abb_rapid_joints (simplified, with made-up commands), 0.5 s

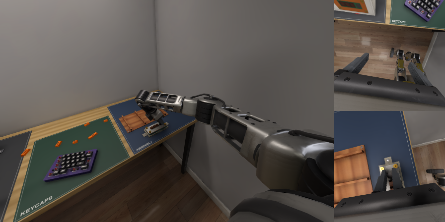R joints 72 22 -79 59 -129 97 118, 576 -252 864, 6 -43 -90, -99 -14 0, 15. L joints 0 115 17 129 -60 87 -139, 296 313 1081, 0 0 -100, 0 -100 0, 110. Torso joints 411. Base. Head -29 36. Camera 117 -42 1301, 71 -39 -58, -48 -88 0
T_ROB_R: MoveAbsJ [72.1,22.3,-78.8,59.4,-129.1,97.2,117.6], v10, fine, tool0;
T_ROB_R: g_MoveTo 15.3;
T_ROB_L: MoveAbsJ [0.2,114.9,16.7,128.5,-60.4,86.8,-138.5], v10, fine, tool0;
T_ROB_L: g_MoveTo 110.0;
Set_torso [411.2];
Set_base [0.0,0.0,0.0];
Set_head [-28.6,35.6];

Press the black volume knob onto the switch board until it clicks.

T_ROB_R: MoveAbsJ [72.2,22.4,-78.8,59.8,-129.1,97.5,117.7], v10, fine, tool0;
T_ROB_R: g_MoveTo 27.3;
Set_head [-28.5,35.6];
